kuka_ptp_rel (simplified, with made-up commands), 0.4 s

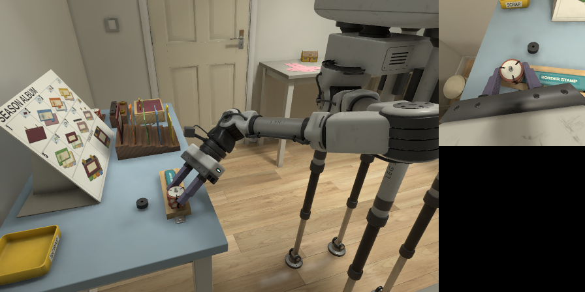R joints -71 102 98 134 141 73 -95, 754 88 50, 75 25 -61, 32 -95 0, 45. Torso joints 541. Base. Camera 804 584 460, -27 -83 -49, -95 31 -1

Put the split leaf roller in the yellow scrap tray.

PTP_REL {A1 -0.99, A2 3.16, A3 -4.48, A4 -0.12, A5 -5.61, A6 -0.40, A7 1.70}
GRIP(35.3)
